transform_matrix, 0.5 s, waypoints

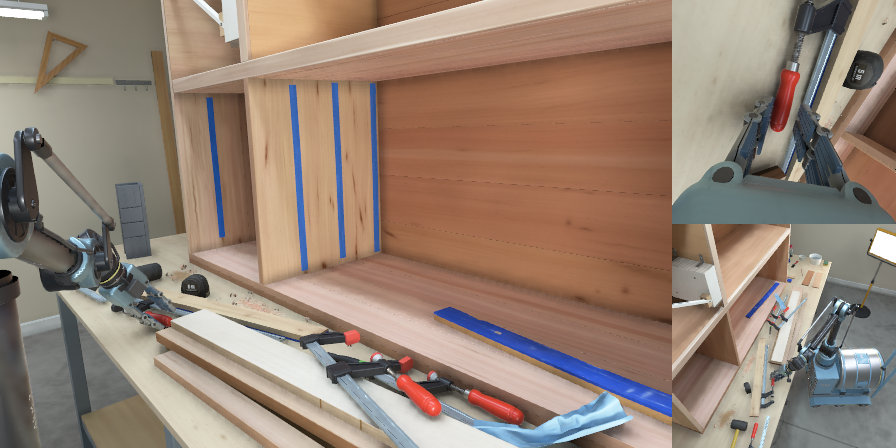R 770 369 -4, 63 -2 -78, 78 -3 63, 37. Camera 31 -602 436, 84 51 -20, 51 -86 -4
matrix: 0.034 0.778 0.628 0.770 0.999 -0.025 -0.023 0.369 -0.002 0.628 -0.778 -0.004; gripper: 0.037

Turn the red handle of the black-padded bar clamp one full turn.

matrix: 0.034 0.777 0.628 0.774 0.999 -0.025 -0.023 0.369 -0.002 0.629 -0.778 -0.007; gripper: 0.031
